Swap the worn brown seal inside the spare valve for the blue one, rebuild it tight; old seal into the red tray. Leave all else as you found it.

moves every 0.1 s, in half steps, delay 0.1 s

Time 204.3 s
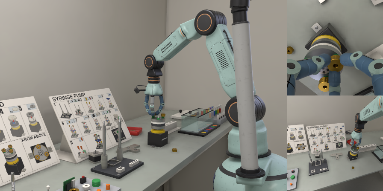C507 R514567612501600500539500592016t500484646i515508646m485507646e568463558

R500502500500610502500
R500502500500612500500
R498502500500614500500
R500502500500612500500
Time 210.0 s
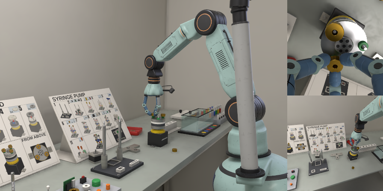C507 R514567612500600500430500428016t500484646i515508646m486508646e568463558

R500500500500612500500
R500500500499612502500
R500500500499612502500
R500500500500612500500
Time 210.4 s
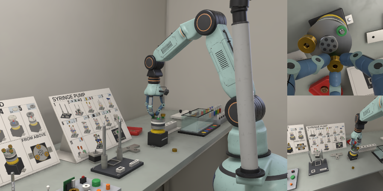C507 R514568612500600500400500505016t500484646i515508646m486508646e568463558

R500500500500612500500
R500500500500614500500
R500500500500614500500
R500500500500612500500
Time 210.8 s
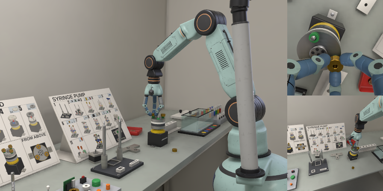C507 R514568612500600500438500578016t500484646i515508646m486508646e568463558

R500500500500612502500
R500500500500614502500
R500500500500612500500
R500500500500612500500
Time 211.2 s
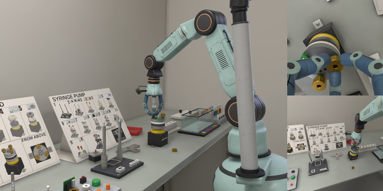C507 R514568612500600500518500598016t500484646i515508646m486508646e568463558

R500500500500612502500
R500500500500614502500i485494493m513490492
R500500500500612500500
R500500500500612500500
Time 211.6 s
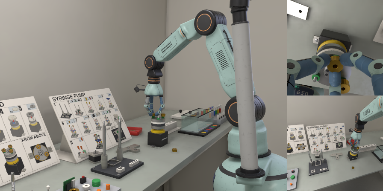C507 R514568612500600500586500552016t500484646i514508646m486508646e568463558

R500500500500612500500
R500500500500612500500
R500500500500612500500
R500500498500604500500t500509496i489495495m511493494
